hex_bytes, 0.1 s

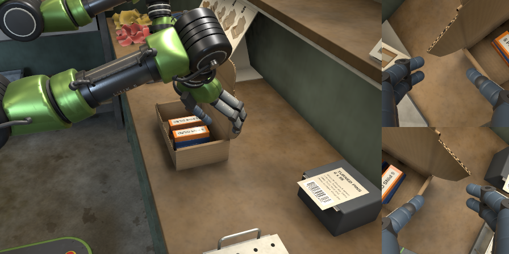R 64 399 557, 46 87 20, 77 -27 -58, 60, tips 0 -39 145, 12 37 146, -12 38 146. L -12 396 841, 48 87 8, -40 30 -87, 59, tips 0 39 146, 12 -38 147, -12 -38 147. Base. Camera 554, 0 60 80, 100 0 0

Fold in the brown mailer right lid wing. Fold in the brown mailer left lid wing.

80080080080080080085F8008008008008008008008008008077FD806800800800867800800800800800800800800800800800800
